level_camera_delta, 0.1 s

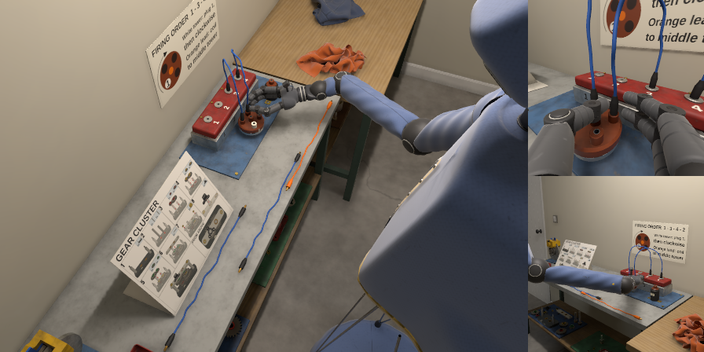R -49 1256 1287, -98 19 -9, -9 0 100, 21, tips 0 -23 177, 15 21 178, -15 21 178. Base. Camera 2148, -1 80 60, 100 1 0

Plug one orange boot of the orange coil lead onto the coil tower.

R528497509506492494499t500500500i500500500m500500500 B500500500
